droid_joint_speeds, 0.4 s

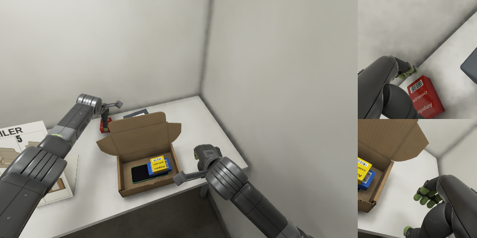R joints 6 21 -36 136 -8 -93 40, 357 -119 121, 14 0 -99, 99 1 14, 49, tips 15 15 124, 21 79 125, 4 79 125, -12 79 121, -28 82 109. L joints 59 15 -44 33 27 -49 20, 694 279 46, -2 8 -100, -99 -11 1, 96, tips 15 11 123, 21 -101 126, 4 -105 125, -12 -105 122, -28 -104 103. Torso joints 387. Base. Head -7 46. Camera 73 -9 660, 69 -8 -72, -12 -99 0

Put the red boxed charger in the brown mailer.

[0.00, 0.00, 0.00, 0.00, 0.00, 0.00, 0.00, 0.48, 0.000, 0.000, 0.000, 0.000, 0.000, 0.000, 0.000, 0.000, 0.000, 0.000, 0.000, 0.000, 0.000, 0.000, 0.000, 0.04, -0.14, 0.02, -0.39, 0.02, 0.26, -0.10, 0.29, 0.000, -0.046, 0.003, 0.000, 0.036, 0.001, 0.000, 0.040, 0.000, 0.000, 0.039, 0.000, 0.002, 0.020, 0.009, 0.000, 0.000, 0.000, 0.000, 0.00, 0.00]
